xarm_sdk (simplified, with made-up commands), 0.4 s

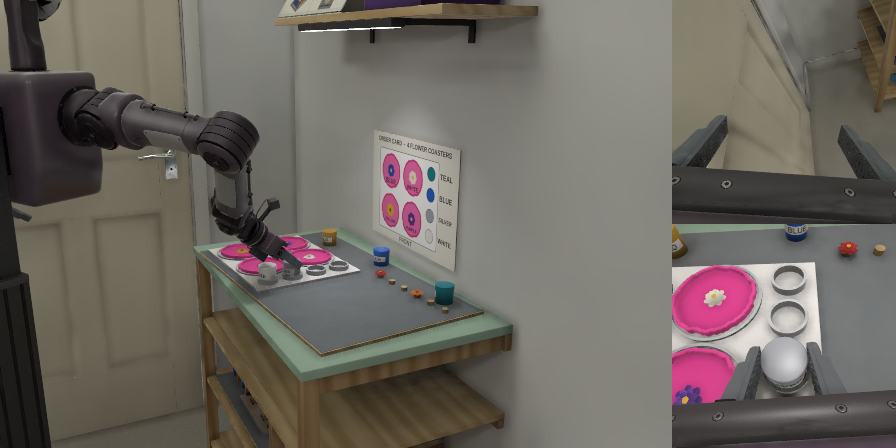R 451 -393 860, 69 -29 -66, -38 -92 0, 44. L 304 497 918, 78 -23 -58, -53 -73 -42, 110. Base. Camera -789 -1325 1389, 81 52 -27, 54 -84 0
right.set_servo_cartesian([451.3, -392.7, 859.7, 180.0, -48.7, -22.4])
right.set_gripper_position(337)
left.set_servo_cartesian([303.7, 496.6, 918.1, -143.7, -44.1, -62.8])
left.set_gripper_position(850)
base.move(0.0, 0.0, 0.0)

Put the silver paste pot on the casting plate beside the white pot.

right.set_servo_cartesian([451.3, -392.9, 859.3, 180.0, -48.7, -22.4])
right.set_gripper_position(446)
left.set_servo_cartesian([304.0, 496.6, 918.0, -143.7, -44.1, -62.8])
base.move(0.0, 0.1, 0.0)
